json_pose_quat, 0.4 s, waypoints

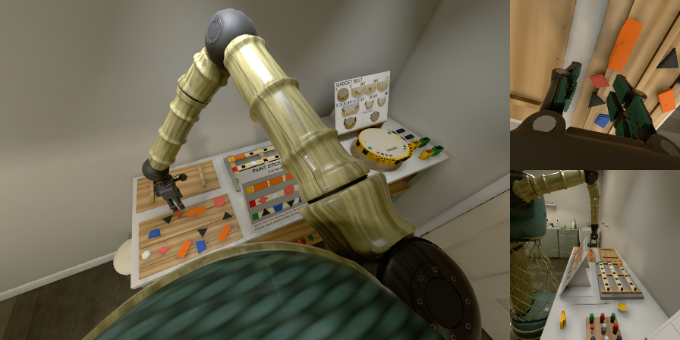R 659 86 89, 0 0 -100, -100 5 0, 52. Base. Head -27 50. Camera 119 -35 819, 58 -29 -76, -45 -89 0
{"arm": {"position": [0.659, 0.086, 0.089], "rotation": [0.003, 0.689, -0.724, -0.001], "gripper": 0.052}, "base": [0.000, 0.000, 0.000], "head": [-0.470, 0.868]}

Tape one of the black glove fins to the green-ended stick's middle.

{"arm": {"position": [0.640, 0.172, 0.082], "rotation": [-0.001, 0.693, -0.721, -0.002]}}
